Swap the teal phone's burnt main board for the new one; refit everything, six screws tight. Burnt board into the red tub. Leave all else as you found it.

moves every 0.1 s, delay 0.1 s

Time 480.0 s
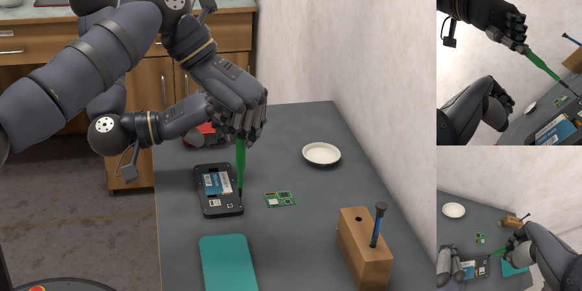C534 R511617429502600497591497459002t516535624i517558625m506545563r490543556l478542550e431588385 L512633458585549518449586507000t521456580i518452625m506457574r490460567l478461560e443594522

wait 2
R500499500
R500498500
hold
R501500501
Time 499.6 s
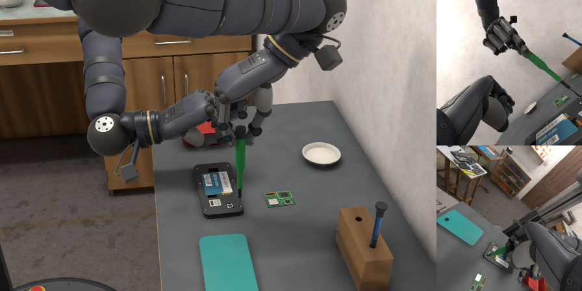C534 R511617430497600502402498482002t517535624i517559625m506545563r490543556l478542550e477548394 L512633458585549518449586507000t521456580i518452625m506457574r490460567l478461560e443594522

hold
R501502500
R501500500e502494500
R500499500e504492500
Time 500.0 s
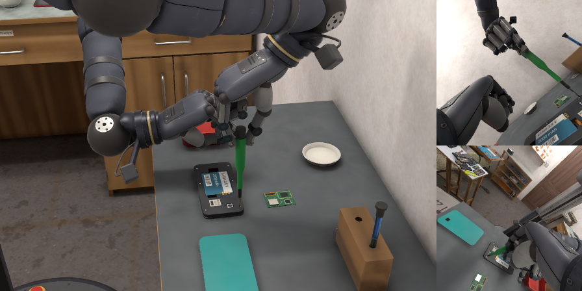C534 R511617430497600502402498482002t517535624i517559625m506545563r490543556l478542550e477548394 L512633458585549518449586507000t521456580i518452625m506457574r490460567l478461560e443594522

R500497500500501500500e502493498
R500496499500511501500e499498495
R501497499500524501500e496501490
R501499499501539500500
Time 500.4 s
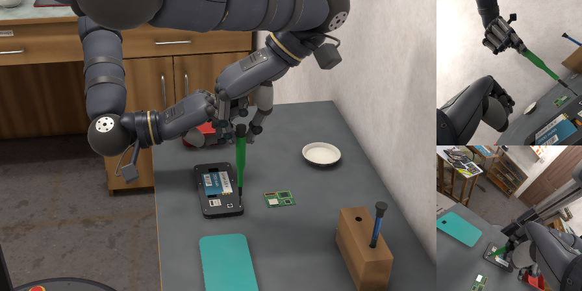C534 R511616430497600502400497493002t516535624i517559625m506545563r490543556l478542550e478546393 L512633458585549518449586507000t521456580i518452625m506457574r490460567l478461560e443594522

R501500499501550500500
R500500499501555500500
R500500499500556500500
R500499499500557500500
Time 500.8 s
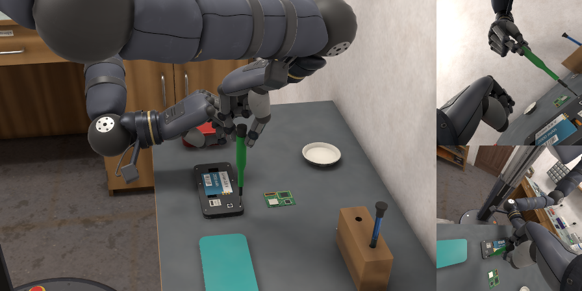C534 R512616430499600504421497561002t516535624i517559625m506545563r490543556l478542550e471549381 L512633458585549518449586507000t521456580i518452625m506457574r490460567l478461560e443594522

R500499499500557500500
R499499500501557499500e461499458
R499500500501555499500
R499500499500549499500
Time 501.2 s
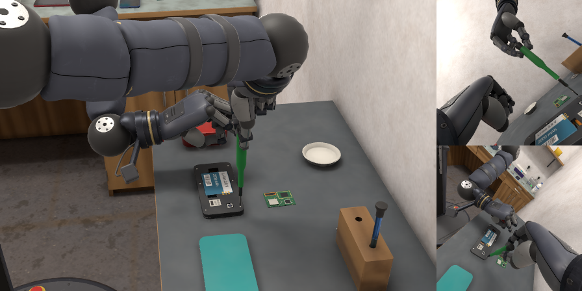C534 R512616429502600502502497600002t516535624i517559625m506545563r490543556l478542550e452550359 L512633458585549518449586507000t521456580i518452625m506457574r490460567l478461560e443594522

R499500500500542499500
R499499501501538499500e481499487
R499500502501537500500e479513494
R499500502501537500500e477529502
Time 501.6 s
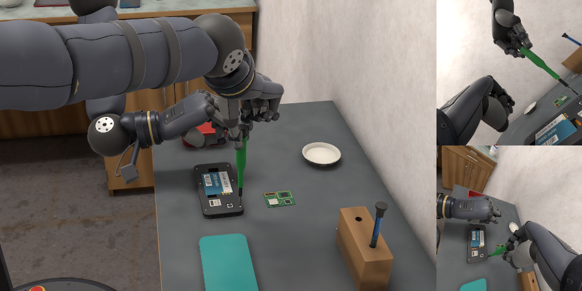C534 R512616429504600501552497586002t516535624i517559625m506545563r490543556l478542550e445549354 L512633458585549518449586507000t521456580i518452625m506457574r490460567l478461560e443594521

R499500501500538500500e475541511
R500500500499544500500e475549521
R500500499499551500500
R500500500499556499500
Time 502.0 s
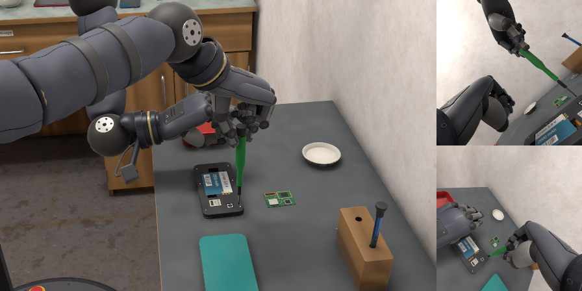C534 R512616429503600499591497541002t516535624i517559625m506545563r490543556l478542550e435565358 L512633458585549518449586507000t521456580i518452625m506457574r490460567l478461560e443594522

R501499500499556499500
R500500501499547500500
R499500501499534500500
R499501500499519500500
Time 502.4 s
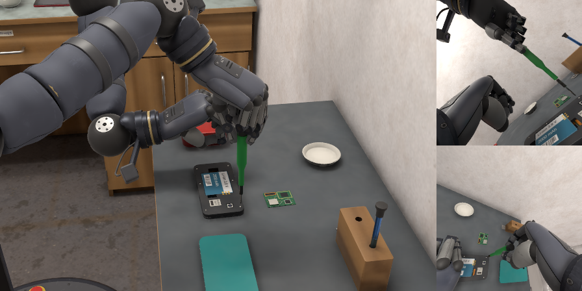C534 R512616429503600497594496465002t516535624i517559625m506545563r490543556l478542550e435583378 L512633458585549518449586507000t521456580i518452625m506457574r490460567l478461560e443594521

R499501500499507501500
R500501500
R500501500
hold
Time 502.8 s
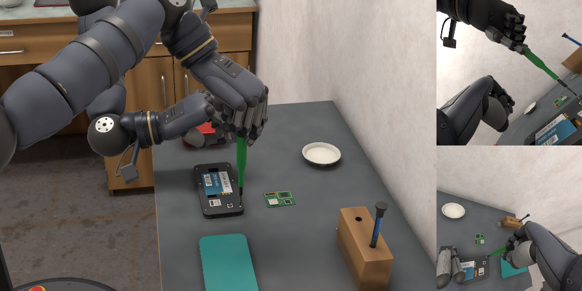C534 R512616429502600496591497459002t516535624i517559625m506545563r490543556l478542550e435584381 L512633458585549518449586507000t521456580i518452625m506457574r490460567l478461560e443594521

hold
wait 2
R500501500
R500501501
R500502501
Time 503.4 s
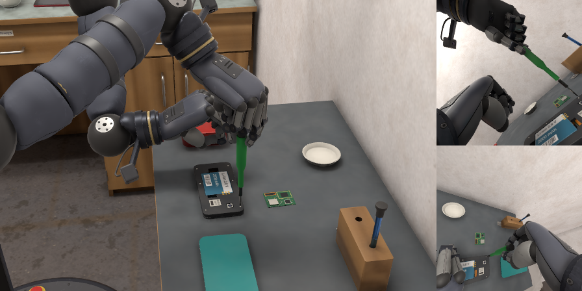C534 R511616429502600496591497460002t516535624i517559625m506545563r490543556l478542550e435584381 L512633458585549518449586507000t521456580i518452625m506457574r490460567l478461560e443594521

R500502500
R500502500
hold
hold
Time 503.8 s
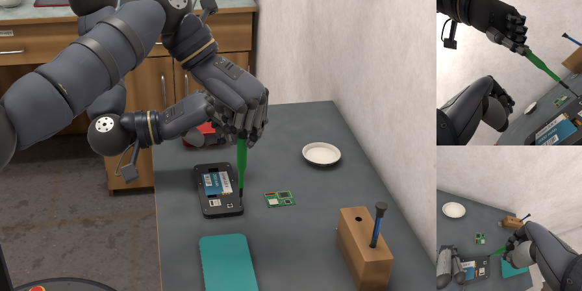C534 R512617429502600496591497460002t516535624i517559625m506545563r490543556l478542550e435584381 L512633458585549518449586507000t521456580i518452625m506457574r490460567l478461560e443594521

R499502500
R499503500
hold
R500504499500499500500
R500504499500494500500
R499504499500486501500
R499504499500477501500
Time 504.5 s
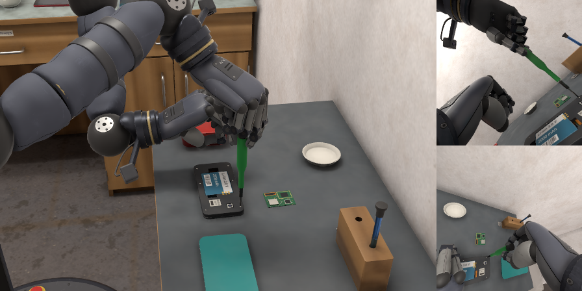C534 R512617429503600496594496465002t516535624i517559625m506545563r490543556l478542550e434583378 L512633458585549518449586507000t521456580i518452625m506457574r490460567l478461560e443594521

R500504499500470500500e495480468
R500504499500466500500
R500504499500465501500
R500504499500466501500
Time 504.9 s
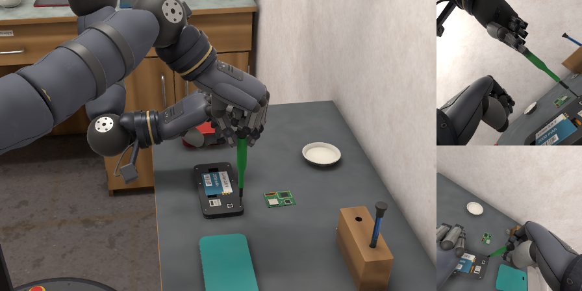C534 R512617429504600497600496509002t516535624i517559625m506545563r490543556l478542550e433574365 L512633458585549518449586507000t521456580i518452625m506457574r490460567l478461560e443594521

R500504499500466501500
R500504499501466501500
R500504499501467501500
R500504499500473500500
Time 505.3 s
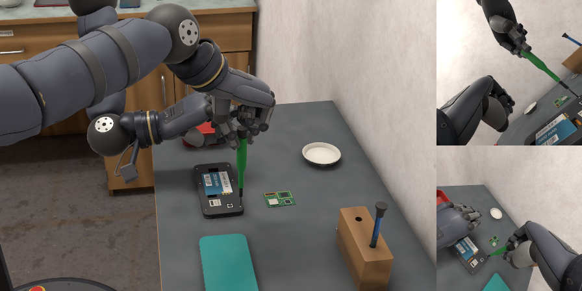C534 R512617429504600499586497550002t516535624i517559625m506545563r490543556l478542550e434566359 L512633458585549518449586507000t521456580i518452625m506457574r490460567l478461560e443594521

R500504499500480500500
R499504499500489501500
hold
hold
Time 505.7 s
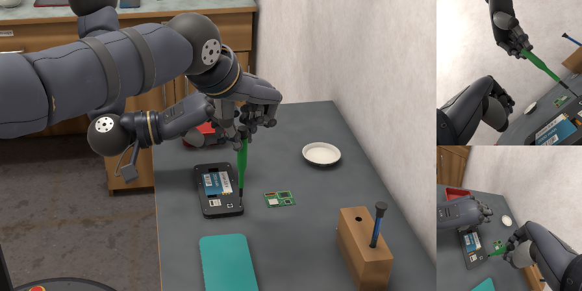C534 R512617429504600500568497574002t516535624i517559625m506545563r490543556l478542550e437560356 L512633458585549518449586507000t521456580i518452625m506457574r490460567l478461560e443594521

R499504499500493500500
R500504499500485500500
R500504499500476501500
R500504500500470501500
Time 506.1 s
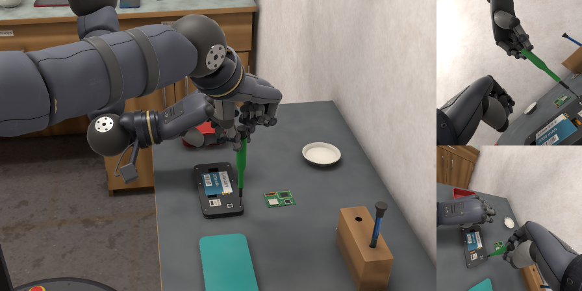C534 R512617429505600501556496583002t516535624i517559625m506545563r490543556l478542550e440558356 L512633458585549518449586507000t521456580i518452625m506457574r490460567l478461560e443594522

R501504500500466500500
R500504500500465500500
R500504501500466501500
R500504501500466501500
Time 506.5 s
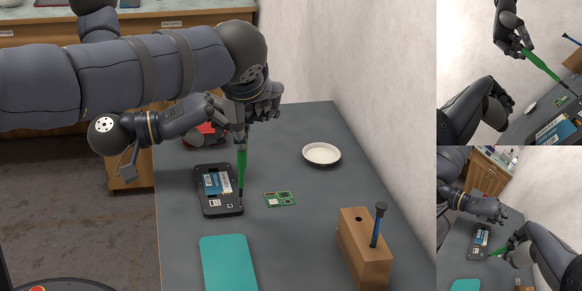C534 R512617429504600503517496598002t516535624i517559625m506545563r490543556l478542550e446558359 L512633458585549518449586507000t521456580i518452625m506457574r490460567l478461560e443594522

R500504500500465500500
R500504500500466500500
R499503500499473501500
R499503500499480501500
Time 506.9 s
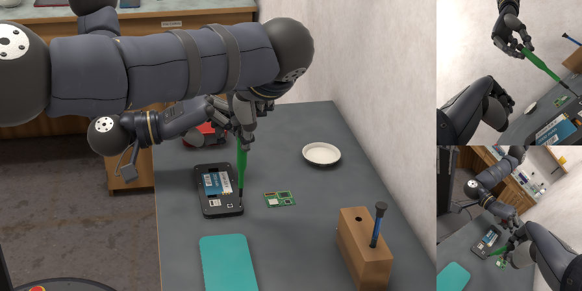C534 R512617430502600505468496595002t516535624i517559625m506545563r490543556l478542550e455558368 L512633458585549518449586507000t521456580i518452625m506457574r490460567l478461560e443594521

R499504500500489501500
R500504500500496500500
hold
hold
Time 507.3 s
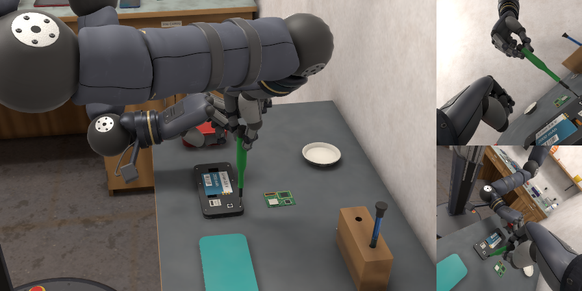C534 R512617430501600505451496587002t516535624i517559625m506545563r490543556l478542550e459558372 L512633458585549518449586507000t521456580i518452625m506457574r490460567l478461560e443594521

R500503499499493501500
R500503500499485501500t504526489e512496512
R500504501500476500500
R500504500500469500500
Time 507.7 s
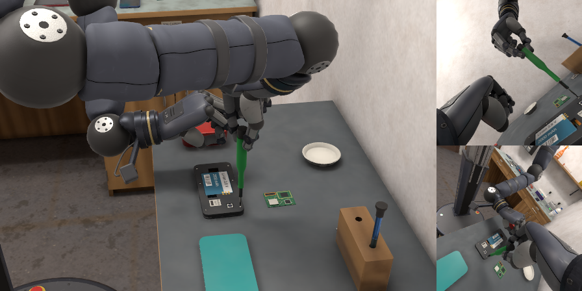C534 R512617430500600504439497579002t516535624i517559625m506545563r490543556l478542550e464556376 L512633458585549518449586507000t521456580i518452625m506457574r490460567l478461560e443594521

R499504500499466500500
R499504500499466500500
R500504500500466500500
R500504500500466500500e516492524
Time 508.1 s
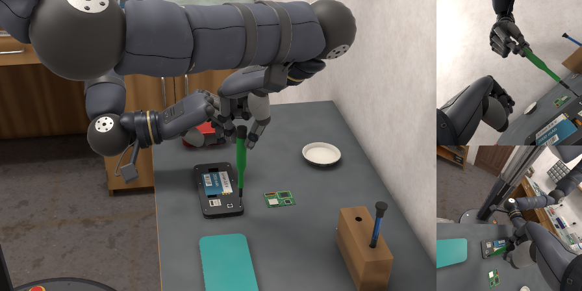C534 R512617430499600504412497547002t516535624i517559625m506545563r490543556l478542550e470555384 L512633458585549518449586507000t521456580i518452625m506457574r490460567l478461560e443594521

R500504500499466500500e514490521
R500504500499467500500e514487518
R499504500499472501500e510489514
R500503499499480501500e506491510
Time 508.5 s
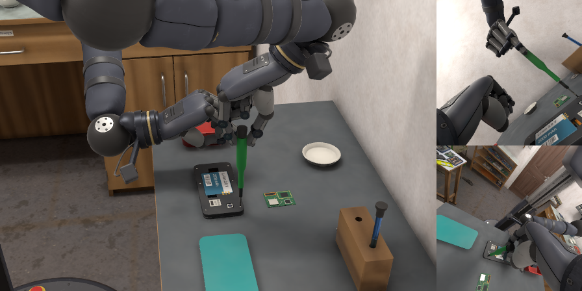C534 R512617430497600503400497500002t516535624i517559625m506545563r490543556l478542550e476550392 L512633458585549518449586507000t521456580i518452625m506457574r490460567l478461560e443594522

R500504499500489500500
hold
hold
hold
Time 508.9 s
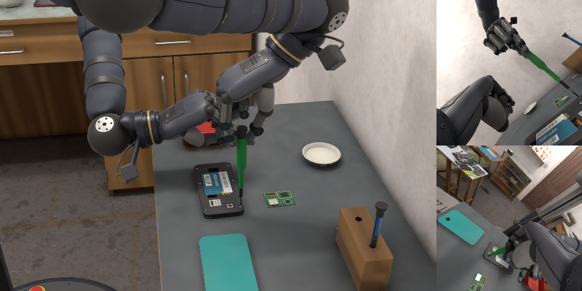C534 R512617430496600502402497481002t516535624i517559625m506545563r490543556l478542550e478547394 L512633458585549518449586507000t521456580i518452625m506457574r490460567l478461560e443594521

R500502500
R500501500
R500499500e502496499
R500497499500502500500e503492498
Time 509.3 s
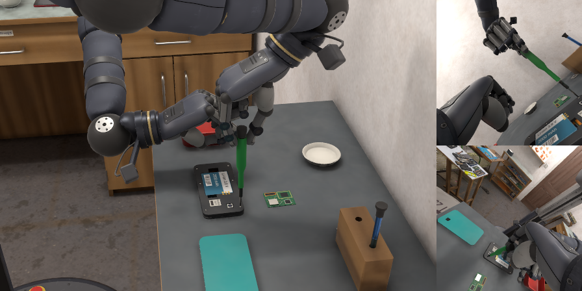C534 R512617430496600502402497481002t516535624i517559625m506545563r490543556l478542550e478547394 L512633458585549518449586507000t521456580i518452625m506457574r490460567l478461560e443594521

R500497499500511500500e501492494
R500497500500524500500
R500499500500539500500
R500500499500550500500
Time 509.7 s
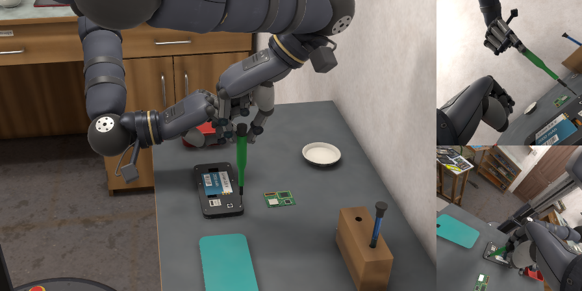C534 R512616430497600503401497515002t516535624i517559625m506545563r490543556l478542550e476546389 L512633458585549518449586507000t521456580i518452625m506457574r490460567l478461560e443594522

R500500498500555500500
R500500498500556500500
R500500499501556500500
R500499500501557499500e463502455
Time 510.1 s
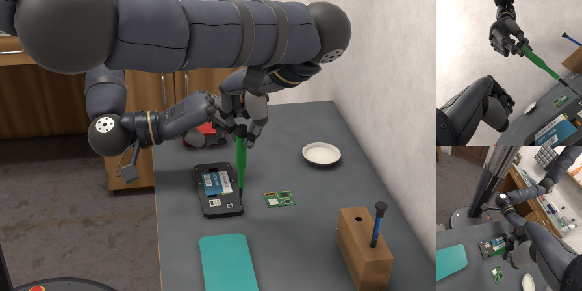C534 R512616430499600503435497576002t516535624i517559625m506545563r490543556l478542550e468550376 L512633458585549518449586507000t521456580i518452625m506457574r490460567l478461560e443594522

R499499500500557499500
R499500500500555500500
R499500500501548499500
R499500500501541499500
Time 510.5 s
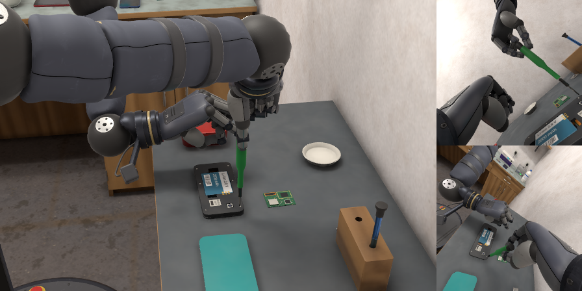C534 R512616429502600502519498598002t516535624i517559625m506545563r490543556l478542550e449549357 L512633458585549518449586507000t521456580i518452625m506457574r490460567l478461560e443594521

R499500501500537499500
R499500502500536500500e482509493
R499499502501536500500e477525499
R499500501501537500500e475537507
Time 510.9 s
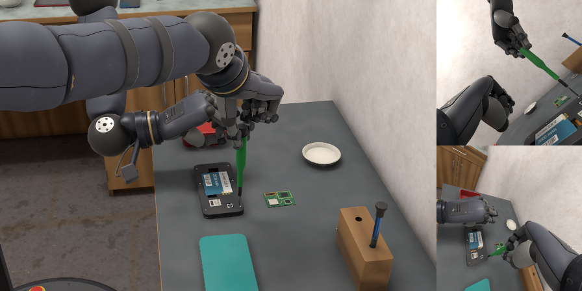C534 R512616429503600501561498579002t516535624i517559625m506545563r490543556l478542550e444550354 L512633458585549518449586507000t521456580i518452625m506457574r490460567l478461560e443594521

R499500500500542499500e475547517
R500500499499549500500
R501500499499554500500
R501499500499556499500
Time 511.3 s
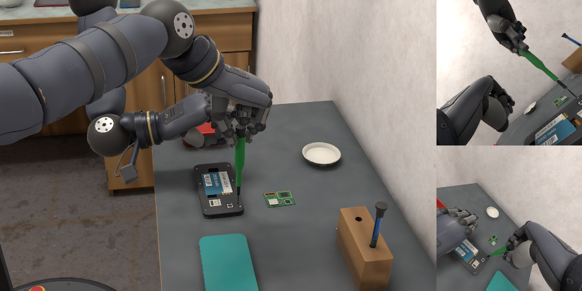C534 R511616429503600499597497525002t516535624i517559625m506545563r490543556l478542550e434567360 L512633458585549518449586507000t521456580i518452625m506457574r490460567l478461560e443594522

R500500501499549500500
R500500501499538500500
R499501500499523500500
R499501500
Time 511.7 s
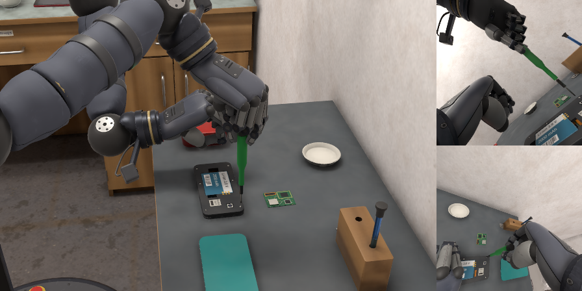C534 R512616429503600498593496462002t516535624i517559625m506545563r490543556l478542550e436581376 L512633458585549518449586507000t521456580i518452625m506457574r490460567l478461560e443594522

hold
R500501500499500501500
hold
hold
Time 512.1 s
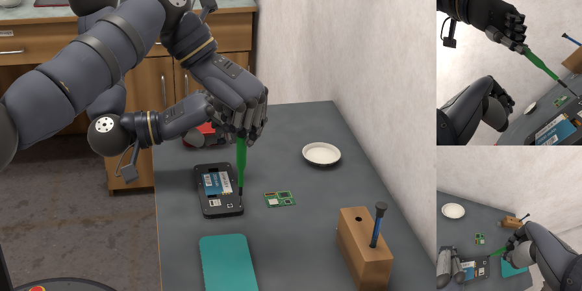C534 R511616429502600497591497459002t516535624i517559625m506545563r490543556l478542550e437583379 L512633458585549518449586507000t521456580i518452625m506457574r490460567l478461560e443594522

R500501500
hold
R500502499
R500502500
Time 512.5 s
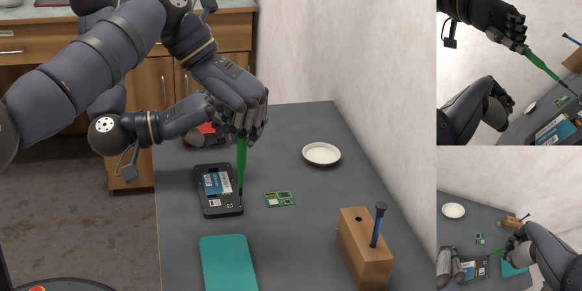C534 R511617429502600496591497459002t516535624i517559625m506545563r490543556l478542550e437583379 L512633458585549518449586507000t521456580i518452625m506457574r490460567l478461560e443594522

R500502500
hold
hold
R499499500
R499498500
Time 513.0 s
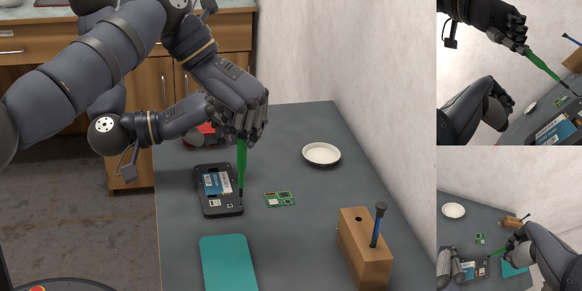C534 R512617429502600496591497459002t516535624i517559625m506545563r490543556l478542550e437583379 L512633458585549518449586507000t521456580i518452625m506457574r490460567l478461560e443594522

hold
R501500500
R501501501
R500502501
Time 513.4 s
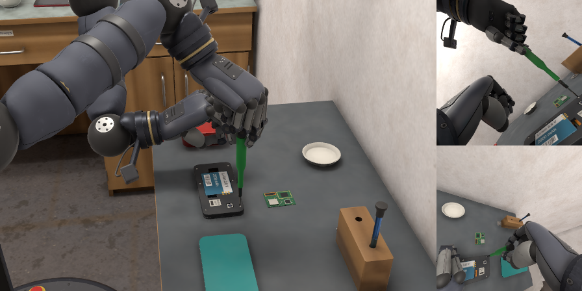C534 R512617429502600496591497459002t516535624i517559625m506545563r490543556l478542550e437583379 L512633458585549518449586507000t521456580i518452625m506457574r490460567l478461560e443594522

hold
R500502500
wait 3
R500503500
R499504499
R499504499500499500500
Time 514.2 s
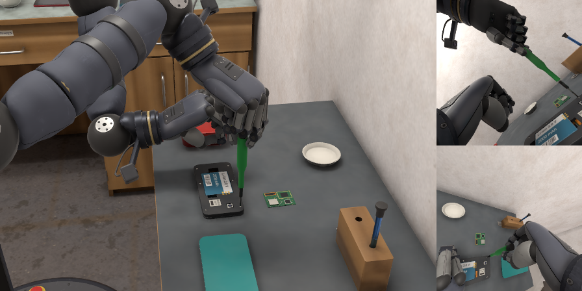C534 R512617429502600496591497459002t516535624i517559625m506545563r490543556l478542550e437583379 L512633458585549518449586507000t521456580i518452625m506457574r490460567l478461560e443594522

R499504499500492500500
R500504499500484501500
R500504499500474501500
R500504499500466500500
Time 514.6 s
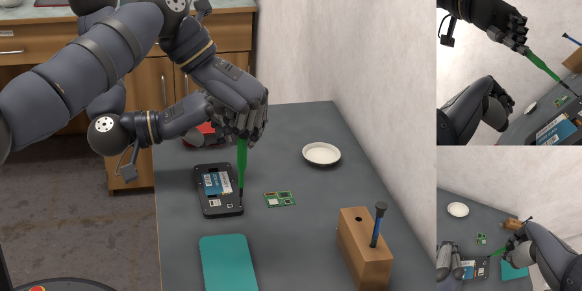C534 R512617429503600497597496474002t516535624i517559625m506545563r490543556l478542550e435579373 L512633458585549518449586507000t521456580i518452625m506457574r490460567l478461560e443594522

R500504499500463500500
R500504500500462501500e499471470
R500504500500462501500e503470473
R500504500500462501500e506471478
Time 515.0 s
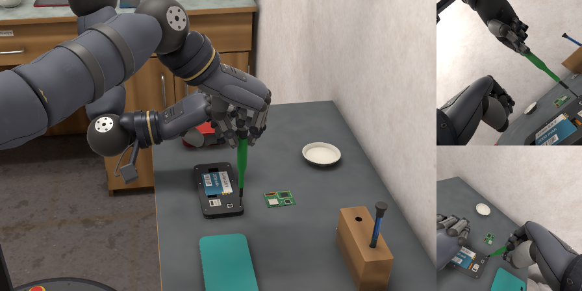C534 R512617429504600498598497521002t516535624i517559625m506545563r490543556l478542550e434571363 L512633458585549518449586507000t521456580i518452625m506457574r490460567l478461560e443594521

R500504500501462501500
R500504499501463501500
R500504499501463500500
R500504499500464500500
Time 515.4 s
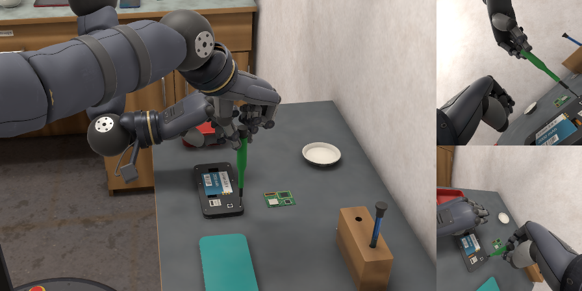C534 R512617430504600500572497569002t516535624i517559625m506545563r490543556l478542550e438560356 L512633458585549518449586507000t521456580i518452625m506457574r490460567l478461560e443594521

R500504500500470500500
R500504501501478501500
R500504500500487501500
hold
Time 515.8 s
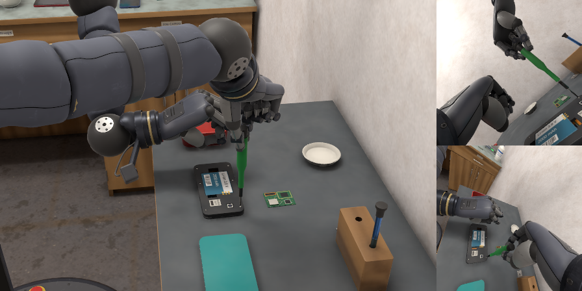C534 R512617430504600502537496593002t516535624i517559625m506545563r490543556l478542550e443556357 L512633458585549518449586507000t521456580i518452625m506457574r490460567l478461560e443594521

hold
hold
R499502500
R499501500
R499499500
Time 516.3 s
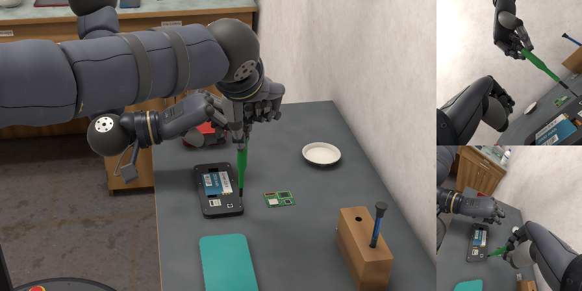C534 R512617430503600502533497594002t516535624i517559625m506545563r490543556l478542550e444556357 L512633458585549518449586507000t521456580i518452625m506457574r490460567l478461560e443594521

R499497500500502500500
R499497500501510500500
R499498500501519500500
R498499500500529500500e483512497
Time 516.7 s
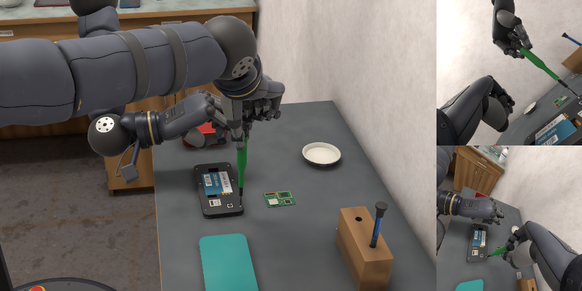C534 R512616429503600502539497592002t516535624i517559625m506545563r490543556l478542550e443555356 L512633458585549518449586507000t521456580i518452625m506457574r490460567l478461560e443594521

R499500501500536500500e476528505
R499500501500542500500e473540515
R500499500500545500500
R500499500500547500500
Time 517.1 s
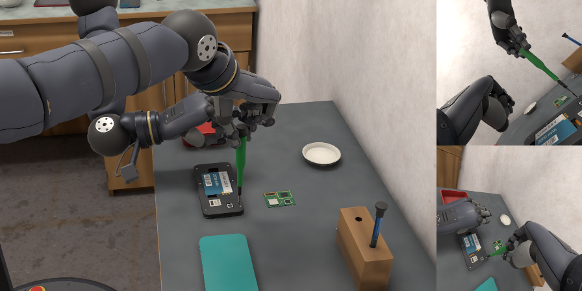C534 R512616429503600501578497562002t516535624i517559625m506545563r490543556l478542550e434565358 L512633458585549518449586507000t521456580i518452625m506457574r490460567l478461560e443594522

R500499500499548499500
R500500500499548500500
R500500501499547500500
R499500501499540500500
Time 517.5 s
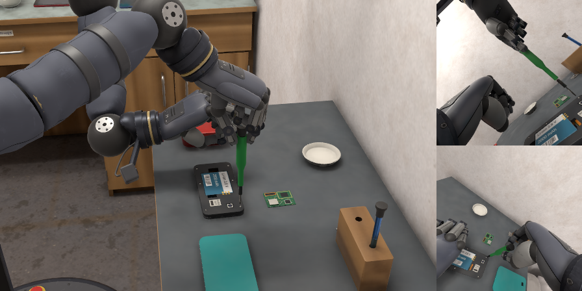C534 R512616429503600498599497489002t516535624i517559625m506545563r490543556l478542550e431583376 L512633458585549518449586507000t521456580i518452625m506457574r490460567l478461560e443594522

R499500501499530500500
R500501501499518501500
hold
R500501500
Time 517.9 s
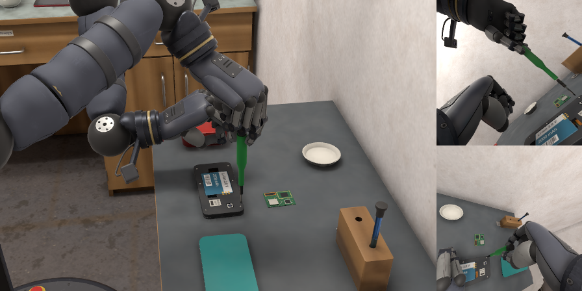C534 R511616429502600497588497453002t516535624i517559625m506545563r490543556l478542550e433588386 L512633458585549518449586507000t521456580i518452625m506457574r490460567l478461560e443594522

hold
R499501500500500500500
hold
R500500500
